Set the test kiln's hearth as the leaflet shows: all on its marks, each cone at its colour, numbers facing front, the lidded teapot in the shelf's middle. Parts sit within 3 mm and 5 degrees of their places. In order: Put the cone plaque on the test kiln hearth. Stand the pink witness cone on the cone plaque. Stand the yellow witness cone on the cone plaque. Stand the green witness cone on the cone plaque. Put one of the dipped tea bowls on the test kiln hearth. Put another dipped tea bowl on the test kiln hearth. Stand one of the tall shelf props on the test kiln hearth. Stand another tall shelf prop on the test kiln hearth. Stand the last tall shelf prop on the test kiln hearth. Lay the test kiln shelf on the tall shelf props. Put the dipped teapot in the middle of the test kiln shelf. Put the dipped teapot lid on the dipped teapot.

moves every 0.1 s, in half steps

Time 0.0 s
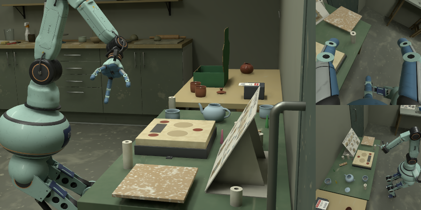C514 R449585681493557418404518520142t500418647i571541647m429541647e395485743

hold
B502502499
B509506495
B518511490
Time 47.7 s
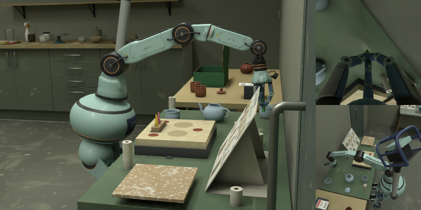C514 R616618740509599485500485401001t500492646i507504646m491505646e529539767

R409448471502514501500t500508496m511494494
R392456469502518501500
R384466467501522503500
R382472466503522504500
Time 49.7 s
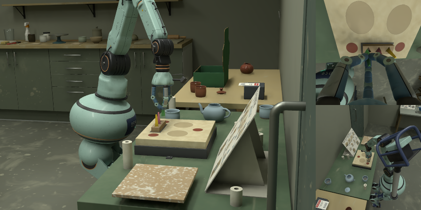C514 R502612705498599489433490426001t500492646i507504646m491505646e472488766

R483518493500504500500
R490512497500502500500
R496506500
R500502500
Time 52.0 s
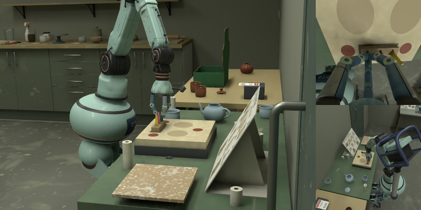C514 R501620704495599490432489428002t500492646i507504646m491505646e476491759

Rt500498500i502501500m498501500
Rt500496500i504502500m497502500
Rt500490500i510505500m492505500
Rt500490500i509505500m491505500
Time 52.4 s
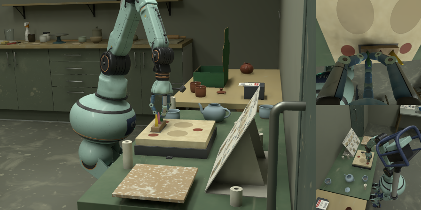C514 R501620704495599490432489428008t500488646i510506646m489506646e476491759

Rt500493500m495503500
hold
hold
hold
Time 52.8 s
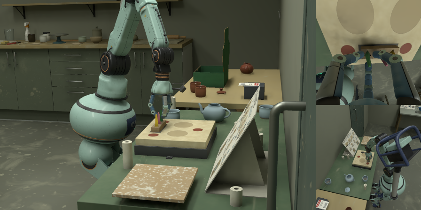C514 R501620704495599490432489428024t500480646i518510646m482510646e476491759

R500490500
R501478498
R502460496
R500442496
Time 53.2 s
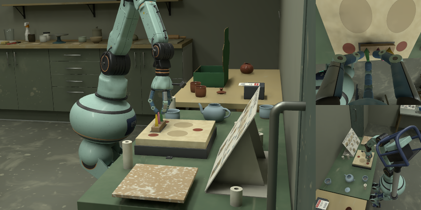C514 R501614704495599490432489428025t500480646i518510646m482510646e474489762

R500424496
R501416498
R500418500
R500424500
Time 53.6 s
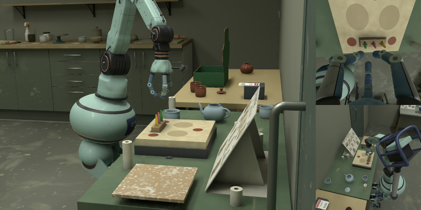C514 R501596703495599490432489428025t500480646i518510646m482510646e468485771

R500438500
R500460500
R500482500
hold
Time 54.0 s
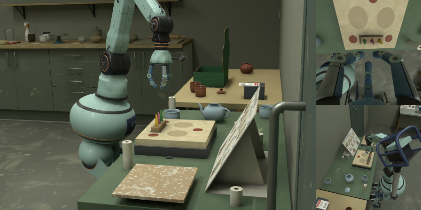C514 R501588703495599490432489428025t500480646i518510646m482510646e465484776

R500500500
hold
B498499500
B490498500
B476497500
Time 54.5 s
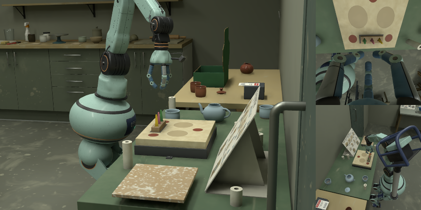C514 R500588703495599490432489428025t500480646i518510646m482510646e463484775

B462495500
B456494499
R496498500 B460495499
B472496500
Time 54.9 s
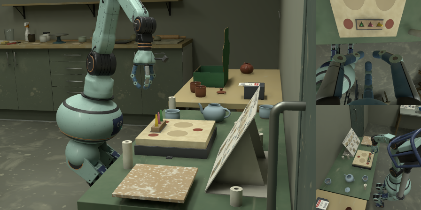C514 R481588705495599490431490428025t500480646i518510646m482510646e446484777

hold
hold
hold
hold
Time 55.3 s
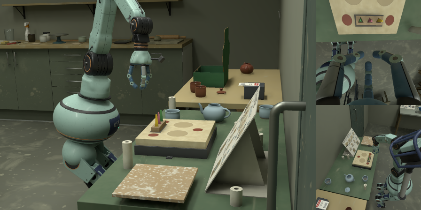C514 R480588705495599490432489428025t500480646i518510646m482510646e443484777

hold
hold
hold
R514490507497498496500t500492500i507504500m493504500
